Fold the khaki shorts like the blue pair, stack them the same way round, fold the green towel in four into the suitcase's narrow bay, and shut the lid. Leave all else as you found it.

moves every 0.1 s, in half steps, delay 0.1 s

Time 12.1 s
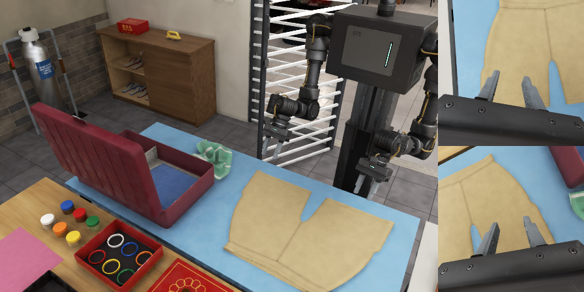C535 R539724552464585461433505574046e598709620 L612727486462587467446509584043e692715540

B513499419
L498500500 B513499417
R500500502500502500500 B513499416
B513499415
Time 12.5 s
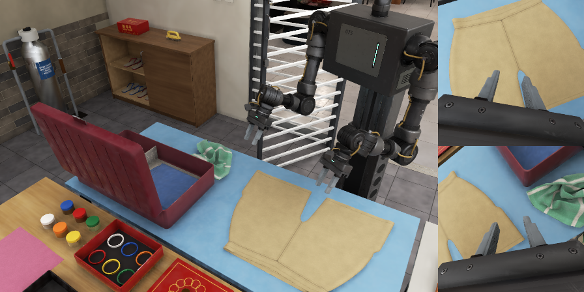C535 R525724579456585470450505586046e597709634 L582727499456587476465509593043e668714533

R501500502 B513499418
B512499419
B512499422
B511499427
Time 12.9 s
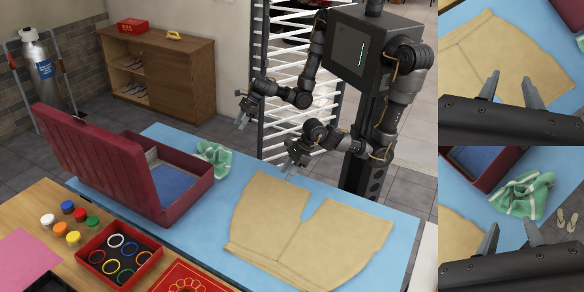C535 R516724612450585482473505596046e599710649 L552727521452587487488509599043e645714533

L502498499 B511499431
B510499438
B509499445
R500498497 L502500499 B507499452
